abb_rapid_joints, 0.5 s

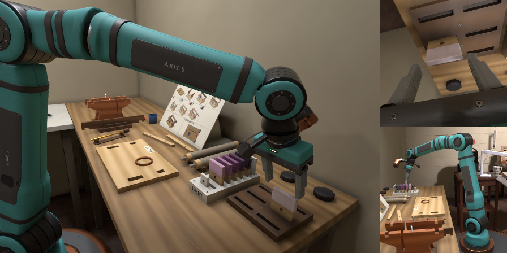R joints 28 7 98 13 63 -49, 710 -297 108, 28 8 -96, -27 96 0, 70. Camera 371 -659 386, 28 91 -31, 96 -29 2
MoveAbsJ [28.3,7.3,97.7,13.3,62.8,-48.9], vmax, fine, tool0;
g_MoveTo 70.3;

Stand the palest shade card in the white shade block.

MoveAbsJ [27.5,8.9,99.9,13.6,59.0,-49.1], vmax, fine, tool0;
